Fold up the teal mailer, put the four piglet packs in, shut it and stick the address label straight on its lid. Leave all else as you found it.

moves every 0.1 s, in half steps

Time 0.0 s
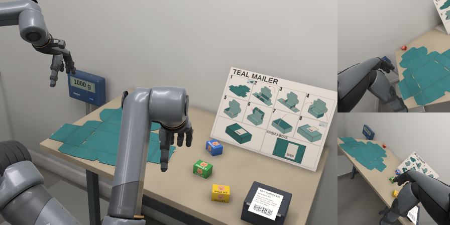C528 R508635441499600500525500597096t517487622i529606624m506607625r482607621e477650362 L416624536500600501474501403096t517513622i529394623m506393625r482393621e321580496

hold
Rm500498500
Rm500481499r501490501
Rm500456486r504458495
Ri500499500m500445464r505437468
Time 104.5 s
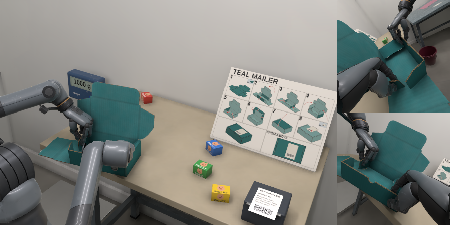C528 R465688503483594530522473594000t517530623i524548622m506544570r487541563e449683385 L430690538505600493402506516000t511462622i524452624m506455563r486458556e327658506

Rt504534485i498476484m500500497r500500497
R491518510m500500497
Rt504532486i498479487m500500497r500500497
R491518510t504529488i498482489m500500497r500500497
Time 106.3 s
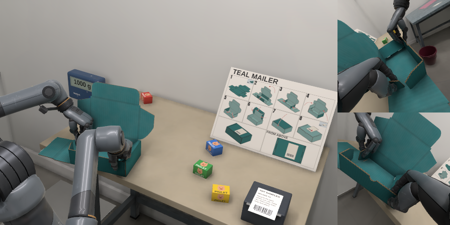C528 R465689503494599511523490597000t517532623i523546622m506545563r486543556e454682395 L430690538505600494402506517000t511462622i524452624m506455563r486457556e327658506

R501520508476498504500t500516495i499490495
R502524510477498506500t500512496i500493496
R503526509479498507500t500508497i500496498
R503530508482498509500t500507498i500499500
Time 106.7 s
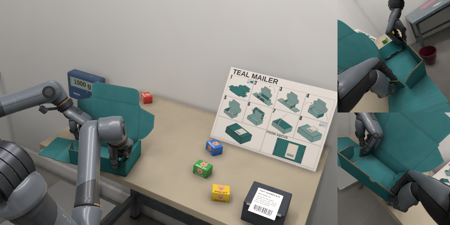C528 R465689503493600496523506597000t517532624i524547622m506545563r486542554e457680402 L429690538505600494402506517000t511462622i524452624m506455563r486457556e328658506

R503532508484498510500t500506498
Rt501509497i500496498
Ri500496498
Rt500508498i500497499
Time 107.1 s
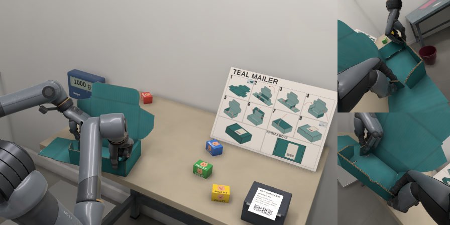C528 R465689503492599492523510597000t517532623i524547623m506545563r486542553e458679404 L429690538505600494402506517000t510462622i524452624m506455563r486457556e328658506

R503532503493498509500t501510497i500496498
Rt501512497i500493497
Rt501511497i500494497
R502532506495500508500t500508498i499496498r500501503
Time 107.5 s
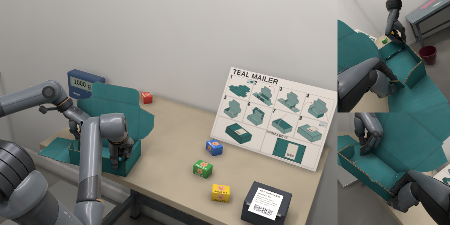C528 R465689503492599492522510597000t517532623i524547623m506545563r486542553e458679404 L429690538505600494402506517000t510462622i524452624m506455563r486457556e328658506

R501534504498500505500t500502499i500499499r500500501 L504528499
R499536504503502501500t500499500i500501500r500500501 L504530499
R499536504504504501500t500499500i500502501r500500501 L504532499
R499536503506506498500t500499500i500503501r500501500 L504534499
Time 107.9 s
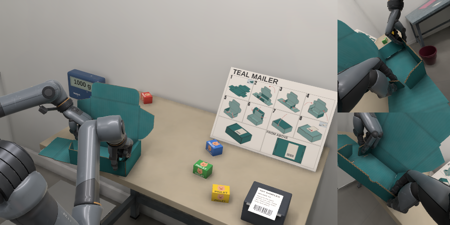C528 R465689504495600497525504597001t517529624i524548623m506545563r487541552e457680402 L429690538505600494402506517000t510462622i524452624m506455563r486457556e327658506

R498536505506508498500t500499499i500503500
R498536505508508497500t500496500i501511501m500499503r500500503 L502536499
R496536506507510495500t500491500i501518502m500500506r500499507
R496538506506512494500t500484499i502522502m500501507r500499510
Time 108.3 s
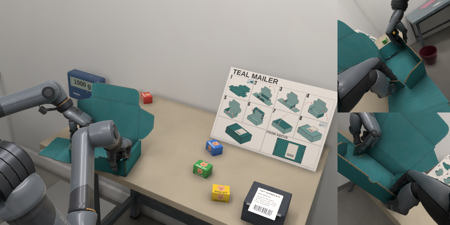C528 R465690504503600505532494595012t517523624i525559624m506544566r487540554e454681398 L430690538505600494402506517000t511462622i524452624m506455563r486457556e327658506

R497538510504512494500t500482499i502522501m500500506r500500515
R500540511501510496500t500483500i502520500m500500505
R501540515497510497500t500489500i501516500m500499504r500502512
R501540515495512498500t500496500i501509500r500503510
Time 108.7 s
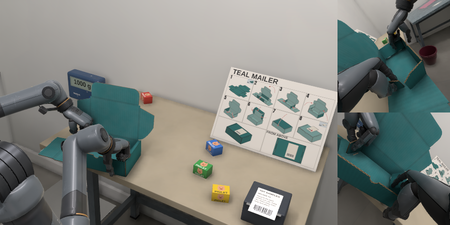C528 R465690504514599509540486590045t517503623i527585625m506544573r487538564e451683396 L429690538505600494402506517000t510462622i524452624m506455563r486457556e328658506

R502540516496512499500t500501500r500504509
R504540516494512500500t500501500r500505509
R505538513491512499500r500505508
R508536510491510499500
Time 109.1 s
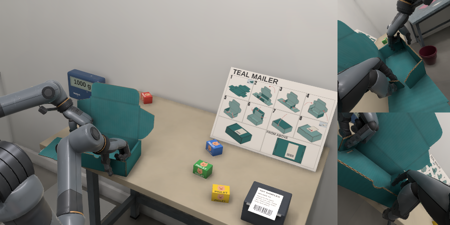C528 R465691506520598508548483586046t517503623i527589625m506544575r487541569e449683399 L429690538505600494402506517000t510462622i524452624m506455563r486457556e327658506

R509534507492510501500r500504506
R511534507491510503500r500503504 L504536501
R511532507491508503500r500502503
R512532509493508505500r500501501
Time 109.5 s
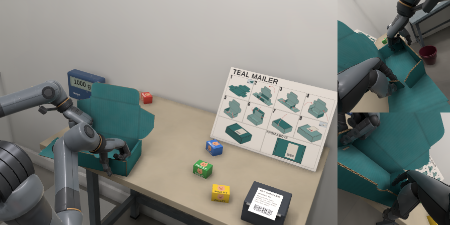C528 R465692506527596502554483583047t517503623i527589625m506544575r487543573e448683402 L429690538505600494402506517000t510462622i524452624m506455563r486457556e328658506

Rr500500501
Rr500499499
Rr500499499
Rr500499498
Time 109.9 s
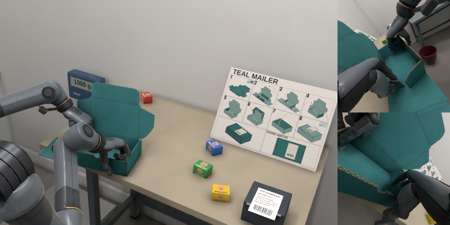C528 R465692507527596502555483581047t517503623i527589625m506544575r487543572e448683403 L430690538505600494402506517000t510462622i524452624m506455563r486457556e327658506

R510528503495500508500r500499498
R511522502494500506500r500499497
R511516502495502504500r500498497
R511510502497504503500r500498497
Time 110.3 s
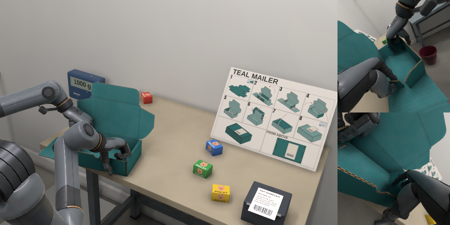C528 R466692507528596500555484582047t517503623i527588625m506544575r487543570e448683404 L430690538505600494402506517000t511462622i524452624m506455563r486457556e327658506

R511504500496504501500
R513502500495504498500r500498497
R513502502494504494500r500498497
R511504502490506489500
